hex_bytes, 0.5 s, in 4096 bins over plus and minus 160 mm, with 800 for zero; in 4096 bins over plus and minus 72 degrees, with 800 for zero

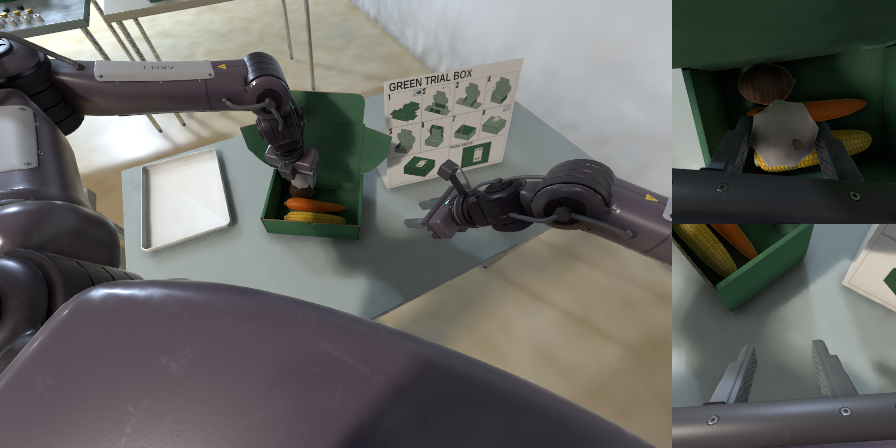R 189 490 307, -37 82 44, 66 -10 75, 50. L -93 510 429, 6 98 19, 95 0 -30, 55. Base. Camera 1438, 0 87 50, 100 0 0

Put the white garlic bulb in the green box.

7F38087FA8008008008B39C7BD989281A80578A8B5800800800
